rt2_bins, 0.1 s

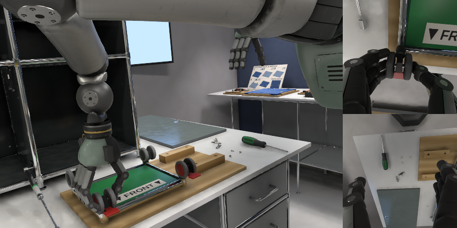R 457 -167 345, 0 0 -100, 0 100 0, 126, tips 0 -75 145, 23 74 147, 0 74 147, -23 74 147. L 436 437 80, 1 5 -100, 0 -100 -5, 34, tips 0 26 144, 23 -26 147, 0 -27 147, -23 -27 147. Base. Camera -125 651 371, 78 -60 -19, -62 -78 -9

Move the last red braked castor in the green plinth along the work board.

0 128 128 128 128 128 128 0 128 128 128 128 128 128 128 128 128 128 128 128 128 128 128 128 128 128 216 128 128 128 128 128 128 128 128 128 128 128 128 128 128 128
